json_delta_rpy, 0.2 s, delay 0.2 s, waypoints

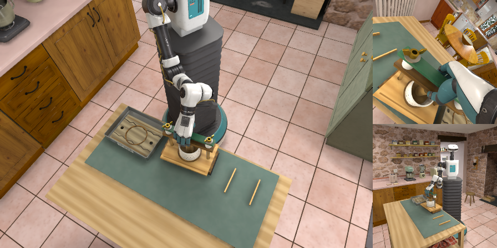R 535 -339 182, 1 1 -100, 67 -74 0, 34, tips 14 21 124, 21 70 125, 4 69 126, -12 67 122, -28 65 109. Base. Camera 1008 -579 1167, -47 23 -85, 52 86 -5

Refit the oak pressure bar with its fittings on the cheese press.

{"arm": {"position": {"x": 0.1, "y": 0.4, "z": -14.8}, "rotation": {"roll": 0.0, "pitch": 0.6, "yaw": 0.0}, "grip": 0.20, "thumb": {"thumb_x": 2.1, "thumb_y": 44.0, "thumb_z": -19.0}, "index": {"index_x": -0.4, "index_y": -26.0, "index_z": -9.2}, "middle": {"middle_x": 0.8, "middle_y": -14.2, "middle_z": -5.1}, "ring": {"ring_x": 0.3, "ring_y": -6.9, "ring_z": -2.0}, "little": {"little_x": 0.1, "little_y": -0.1, "little_z": 0.0}}, "base": {"forward": -0.6, "left": -0.3, "turn_left": -0.1}}
